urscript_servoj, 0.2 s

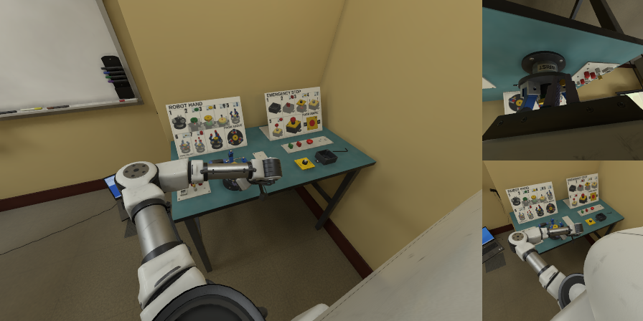R joints -17 93 97 122 -56 -108 -125, 672 -222 931, 61 27 -75, -39 92 1, 11. Torso joints 652. Base. Head -26 41. Camera 245 -37 1452, 68 -33 -65, -44 -90 0
servoj([-0.2964, 1.6240, 1.6984, 2.1296, -0.9688, -1.8865, -2.1745])
rq_move(228)
set_torso([0.652])
set_base([0.000, 0.000, 0.0000])
set_head([-0.4510, 0.7113])

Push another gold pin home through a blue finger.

servoj([-0.2952, 1.6257, 1.7014, 2.1231, -0.9656, -1.8877, -2.1705])
rq_move(255)
set_base([0.000, 0.000, 0.0002])
set_head([-0.4484, 0.7116])
